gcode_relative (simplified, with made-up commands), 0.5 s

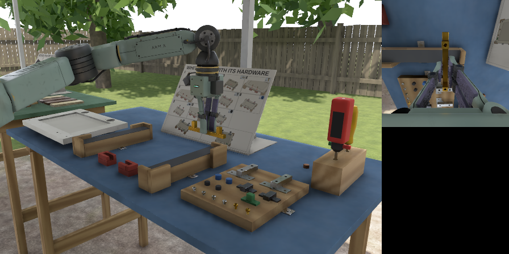R 802 -109 120, 0 0 -100, 100 1 0, 12. Base. Camera 130 -721 360, 68 69 -26, 71 -71 0

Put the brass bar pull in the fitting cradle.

G91 G1 X0.0 Y0.0 Z0.0 A0.0 B0.0 C0.0 S0.4
M100 (base) -104.3 88.4 0.1
